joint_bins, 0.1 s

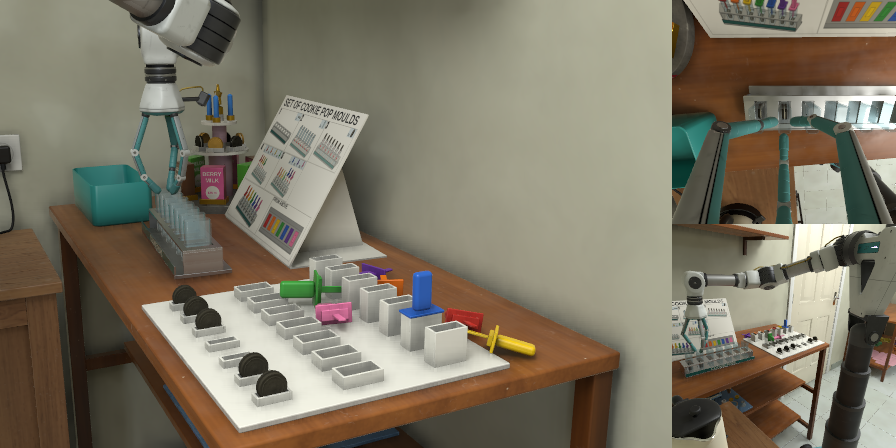R joints 62 31 -59 58 -118 91 23, 650 -223 107, -2 -1 -100, -100 5 2, 22, tips 0 -17 200, 15 9 200, -15 8 199. Torso joints 525. Base. Camera -843 -681 419, 97 8 -25, 8 -100 0

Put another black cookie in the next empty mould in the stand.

129 129 128 130 129 130 129 32 128 128 128 128 128 128 128 128 128 128 128 128 128
